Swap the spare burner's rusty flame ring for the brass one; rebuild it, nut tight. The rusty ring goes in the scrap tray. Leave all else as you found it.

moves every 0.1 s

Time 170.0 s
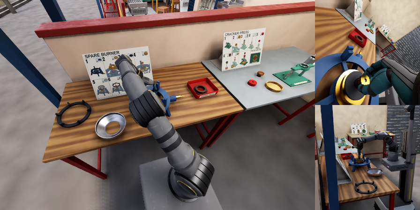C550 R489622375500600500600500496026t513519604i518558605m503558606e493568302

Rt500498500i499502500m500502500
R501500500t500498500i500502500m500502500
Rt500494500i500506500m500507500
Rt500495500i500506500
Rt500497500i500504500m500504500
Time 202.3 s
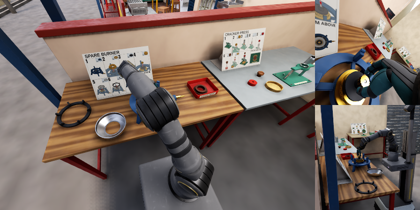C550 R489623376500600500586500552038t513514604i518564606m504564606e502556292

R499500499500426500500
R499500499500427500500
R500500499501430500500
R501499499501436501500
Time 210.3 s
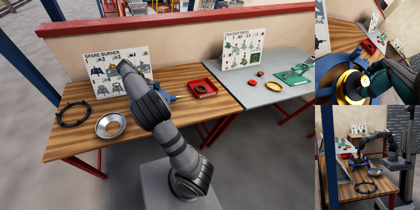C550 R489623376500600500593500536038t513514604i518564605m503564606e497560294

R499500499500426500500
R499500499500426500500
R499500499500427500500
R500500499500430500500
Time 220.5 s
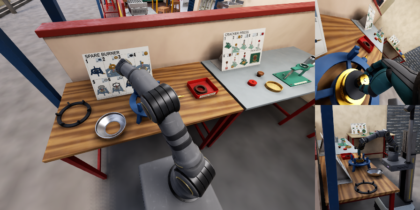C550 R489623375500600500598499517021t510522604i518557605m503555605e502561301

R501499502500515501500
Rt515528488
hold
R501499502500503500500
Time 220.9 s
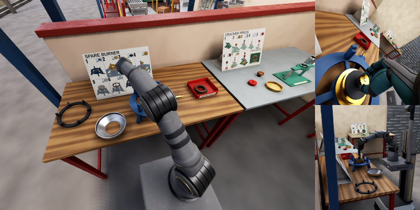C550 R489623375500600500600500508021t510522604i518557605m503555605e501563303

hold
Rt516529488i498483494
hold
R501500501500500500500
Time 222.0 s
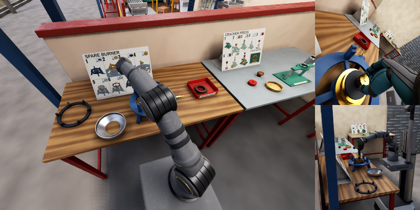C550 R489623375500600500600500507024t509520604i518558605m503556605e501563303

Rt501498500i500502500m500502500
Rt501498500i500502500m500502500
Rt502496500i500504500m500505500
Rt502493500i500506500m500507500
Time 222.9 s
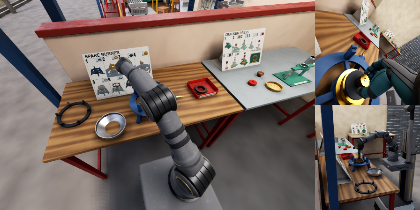C550 R489623375500600500600500507038t512514604i518564605m503564605e501563303

R500477500500498501500t501509500i500495500m501498500
R494468499498493502500t501502500i500499500
R485468495497486504500t501508499i500495499m500497500
R471475490496480505500t500497500i500501500m500500501
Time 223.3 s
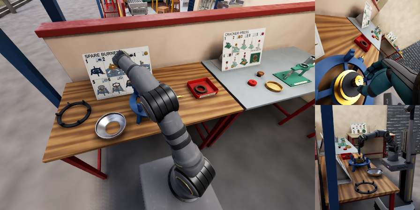C550 R486614374498600498599502515028t513520604i518560605m504562605e502562302

R457485484495476506500m500501500
R448493480495475506500m500501500
R443497478495474507500
R442500478495474507500i500501500
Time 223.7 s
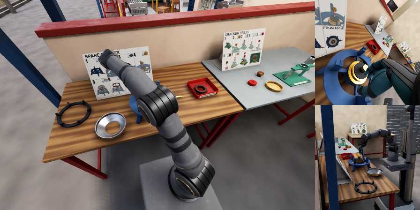C550 R470612368493599492591510541034t513516604i518562605m504563605e501560298

R443503478494474507500
R447507480494474507500
R451512482494474507500
R457518484495474507500
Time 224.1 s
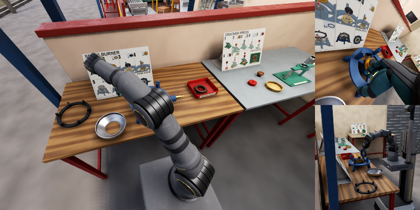C550 R453614362490598483575519563034t513516604i518563605m503563605e497561297

R462523486495474507500
R468530488495475507500
R473535490495475507500
R480541493495475507500
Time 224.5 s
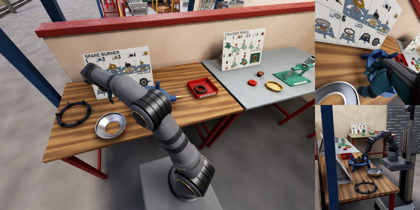C550 R443624358489596475554527580034t513516604i518563605m503563605e496562297

R485544495495475506500
R490544497495478506500
R494541498496481505500
R498533500497486504500
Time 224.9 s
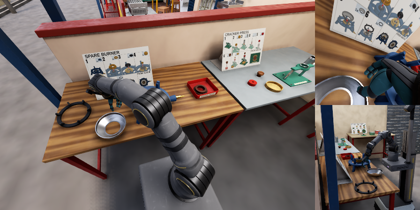C550 R440637357490594467532534588034t513516604i518563605m503563605e497563299

R500524500498489503500
R501515501
hold
hold
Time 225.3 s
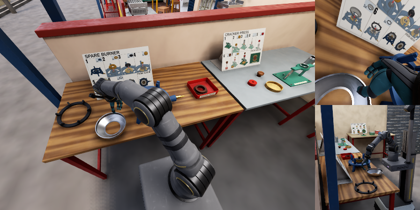C550 R440642357491593465525536590034t513516604i518563605m503563605e497564300

hold
hold
R501508500
R501517500
R501522500
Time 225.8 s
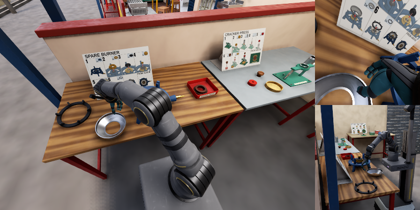C550 R440644357491593465525536590034t513516604i518563605m503563605e496564301

R501520500
R501514500
hold
hold
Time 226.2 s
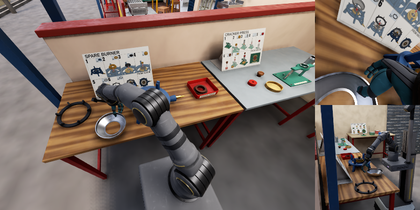C550 R440649357491593465525536590034t513516604i518563605m503563605e495566301

hold
hold
Rt500502500i500498500m500497500
Rt500504500i500496500m500495500
Ri500496500
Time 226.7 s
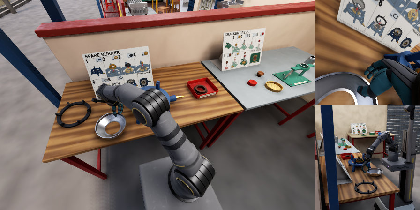C550 R440650357491593466525536590031t513518604i518561605m503560605e495566301

Rt500504500i500496500m500495500
Rt500503500i500496500m500495500
Rt500503500i500496500m500495500
Rt500503500i500496500m500495500
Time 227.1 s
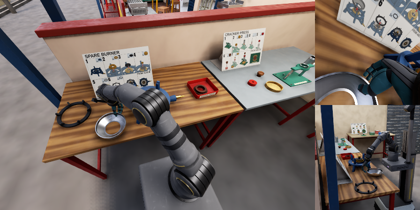C550 R440650357491593466525536590021t513522604i518556605m504554605e495566301

Rt500503500i500496500m500495500
Rt500503500i500496500m500495500
Rt500503500i500495500m500495500
Rt500504500i500495500m500495500
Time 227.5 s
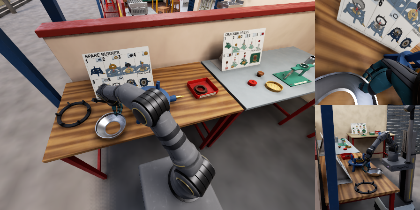C550 R440650357491593466525536590013t513525604i518551605m504548605e495566301

Ri500495500m500495500
Rt499504500i500495500m500495500
Rt499504500i500495500m500499500
Rt500504500i500495500
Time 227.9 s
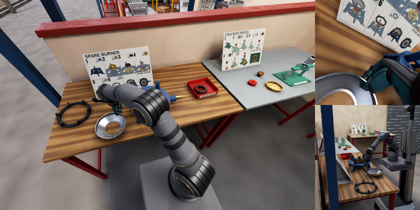C550 R440650357491593466525536590003t513529604i518545606m503544606e495566301

Rt500504500
Rt501509497i499493497m500496498
Rt504528486i498481489m501488494
Rt508542469i497470479m501483490
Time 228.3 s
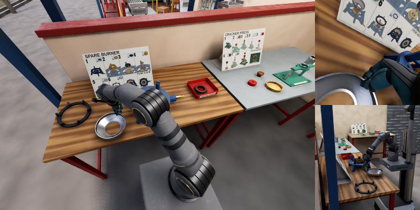C550 R440650357491593466525536590000t513532604i517542605m504543605e495566301

Rt509544463i497468475m501482488
Rt509544463
Ri497469476
Rm501483489
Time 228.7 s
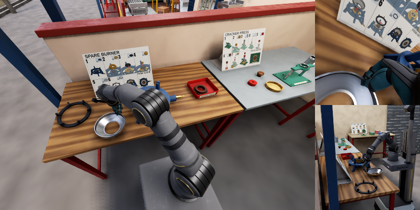C550 R440650357491594466525535590000t513533603i518541604m503541604e495566301

hold
hold
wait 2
R502498501
hold
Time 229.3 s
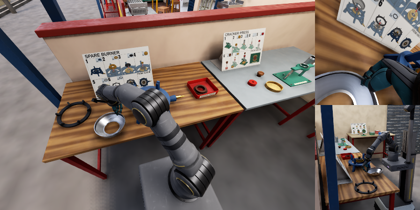C550 R440650357491594466525535590000t513533603i518541605m504541604e495566301

hold
R501498500
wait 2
R501492499503500501500
R502484498507500501500
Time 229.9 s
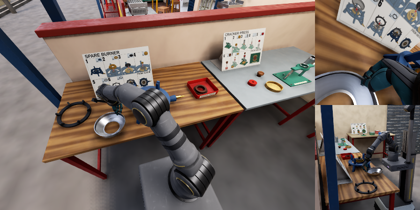C550 R440649357491594466525535590000t513533603i518541605m504541604e496565301

R502474497509501501500
R502465497508502501500
R502453498505507500500
R503443500502512500500
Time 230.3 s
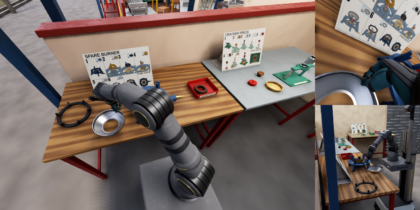C550 R440640356490596475527527593000t513533603i518541604m504542604e498561296

R508434502500517500500
R515431505500520500500
R526434509499523500500
R537441512499524500500
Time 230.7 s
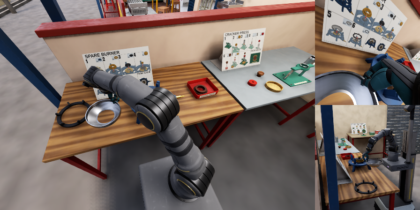C550 R443620357485597479544525586000t513533603i518541604m504541604e501557293

R549453517499525500500
R558465520499525500500
R565478523499524500500
R569488525499522500500
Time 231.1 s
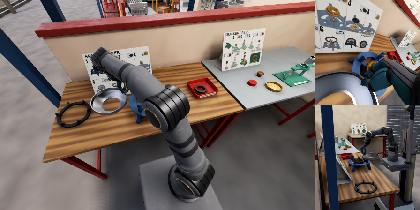C550 R459608363480597483565526571000t513533603i518541604m504541604e506554292

R571494525500521500500
R572497525500520500500
R572498525500520500500
R572499525499519500500
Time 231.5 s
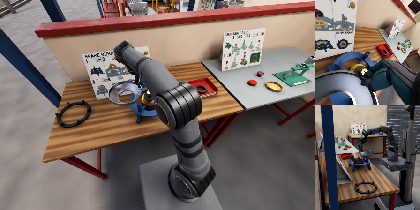C550 R481606371477597488579526555000t513533603i518541605m504541604e512552292

R570499525499519500500
R566500523500518500500
R557503520500516500500
R548506516500514500500
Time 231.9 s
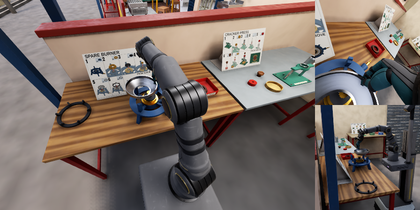C550 R501607378475597493589526538000t513533603i518541605m504541604e516552295

R533510511500512500500
R520512507500509500500
R510510503
R504506501500503501500
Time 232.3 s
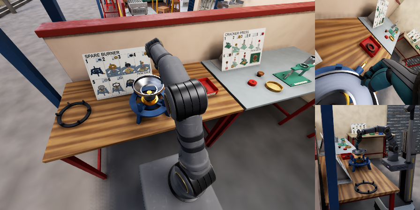C550 R509610381475597495592525529000t513533603i518541605m504541604e516553297

hold
R501500500
hold
hold
R500509500
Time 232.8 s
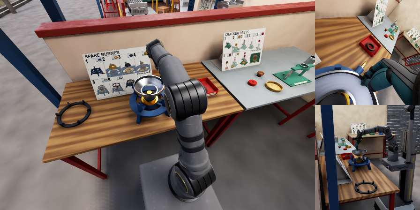C550 R510611381474597496593526527000t513533603i518541605m504541604e517553297

R500518499
R500527499500500500500
R500529500
R501527500
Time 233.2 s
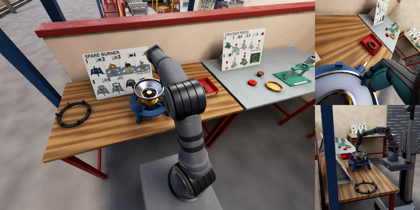C550 R509617381475597496593526527000t513533603i518541605m504541604e516553297

R501522500
R501518500
R501515500
R501514500
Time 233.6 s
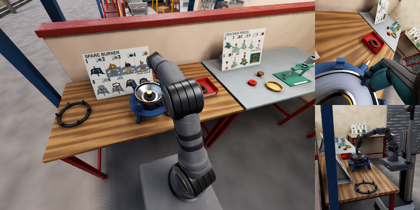C550 R510624381475597496593525527000t513533603i518541604m504541604e515554298

R501513500i496469477m501484490
R501509500
hold
hold
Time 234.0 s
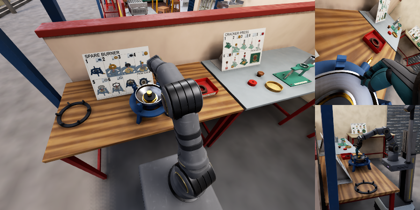C550 R510628381475597496593525527000t513533603i518541605m504541604e515555299

hold
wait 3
R500500500
hold
hold
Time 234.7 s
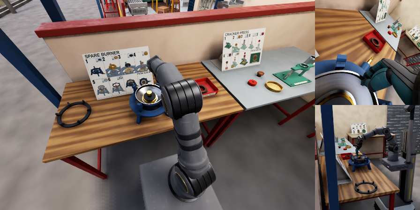C550 R510628381475597496593525527000t513533603i518541605m504541604e515555299

R500500500500500500500t506539472i497474483m501487492
Rt502517493i499489495m500495497
Rt500499500i500501500m500501500
hold
Rt501499500i501502500m500502500
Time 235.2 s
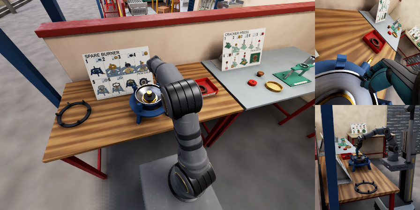C550 R509628381475597496593525527000t512530604i517543605m503543605e515555299

Rt501499500i501502500m500502500
Rt501496500i501506500m500507500
Rt500490500i501514500m500513501
Rt500488500i500514500m500514500
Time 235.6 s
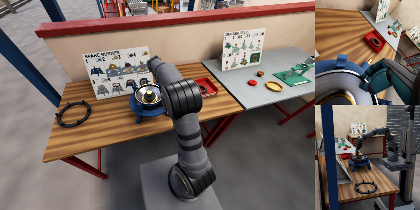C550 R509628381475597496593525527015t513525604i518552605m503552605e515555299

Rt500492500m500510500
Rm500505500
hold
R501499500
R501491500
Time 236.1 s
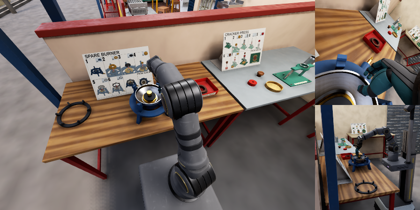C550 R509628381475597496593525527028t513519604i518559605m503559605e515555299

R501482500
R500473500
R500469500
R500472501
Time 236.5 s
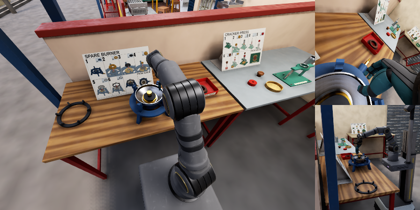C550 R509620381475597496593525527028t513519604i518559605m503559605e516554298

R501477501
R501486500
hold
R500497500
